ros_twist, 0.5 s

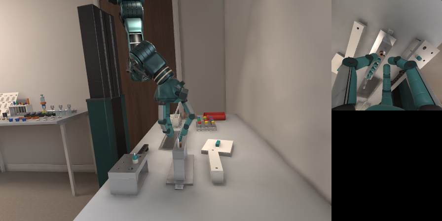R 339 -405 152, -1 0 -100, -100 -8 1, 21, tips 0 -33 153, 10 6 153, -10 6 152. Base. Camera 459 -938 317, -25 95 -18, 97 24 -7

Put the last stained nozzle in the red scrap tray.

twist: {linear: {x: 0.013, y: 0.003, z: -0.069}, angular: {x: 0.00, y: 0.00, z: 0.00}}
gripper: {position: 0.021}
thumb: {thumb_x: 0.000, thumb_y: 0.000, thumb_z: 0.000}
index: {index_x: 0.000, index_y: 0.000, index_z: 0.000}
middle: {middle_x: 0.000, middle_y: 0.000, middle_z: 0.000}
cmd_vel: {linear: {x: 0.000, y: 0.000}, angular: {z: 0.000}}
